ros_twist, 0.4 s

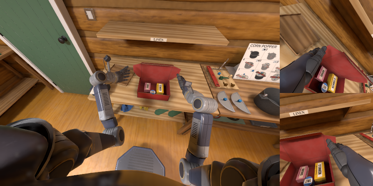R 517 -134 182, 38 63 -68, 90 -41 12, 27, tips 56 104 74, 26 139 103, 4 153 102, -18 145 98, -40 123 85. L 565 110 210, 27 -93 -26, -80 -37 48, 29, tips 55 -104 75, 27 -143 97, 4 -153 102, -17 -145 98, -40 -122 85. Base. Head 8 53. Camera 106 10 637, 59 8 -80, 14 -99 0

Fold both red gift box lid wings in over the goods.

right_twist: {linear: {x: 0.065, y: -0.062, z: 0.040}, angular: {x: 0.91, y: 0.49, z: -0.14}}
right_gripper: {position: 0.028}
right_thumb: {thumb_x: 0.000, thumb_y: 0.000, thumb_z: 0.000}
right_index: {index_x: 0.000, index_y: 0.000, index_z: 0.000}
right_middle: {middle_x: 0.000, middle_y: 0.000, middle_z: 0.000}
right_ring: {ring_x: 0.000, ring_y: 0.000, ring_z: 0.000}
right_little: {little_x: 0.000, little_y: 0.000, little_z: 0.000}
left_twist: {linear: {x: 0.004, y: -0.001, z: -0.002}, angular: {x: 0.00, y: 0.00, z: 0.00}}
left_gripper: {position: 0.029}
left_thumb: {thumb_x: 0.000, thumb_y: 0.000, thumb_z: 0.000}
left_index: {index_x: 0.000, index_y: 0.000, index_z: 0.000}
left_middle: {middle_x: 0.000, middle_y: 0.000, middle_z: 0.000}
left_ring: {ring_x: 0.000, ring_y: 0.000, ring_z: 0.000}
left_little: {little_x: 0.000, little_y: 0.000, little_z: 0.000}
cmd_vel: {linear: {x: 0.000, y: 0.000}, angular: {z: 0.000}}
head: {pan: 0.00, tilt: 0.00}
